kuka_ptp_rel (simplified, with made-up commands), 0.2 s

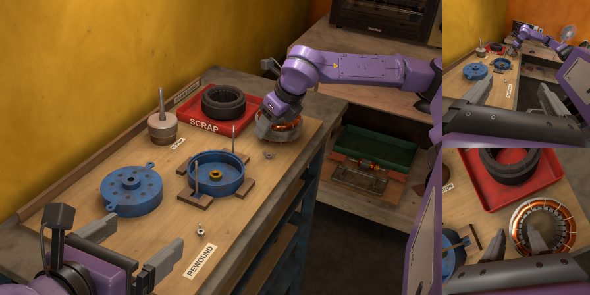R joints 126 89 64 121 44 103 24, 472 -416 50, 36 -17 -92, -41 -91 1, 46. L joints 143 54 36 95 37 -84 112, 490 159 221, -11 -95 -28, -99 11 3, 94. Torso joints 619. Camera 243 531 682, 28 -76 -58, -93 -36 2

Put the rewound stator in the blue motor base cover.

R: PTP_REL {A1 0.00, A2 -0.09, A3 -0.02, A4 -0.06, A5 0.02, A6 0.01, A7 0.03}
R: GRIP(5.9)
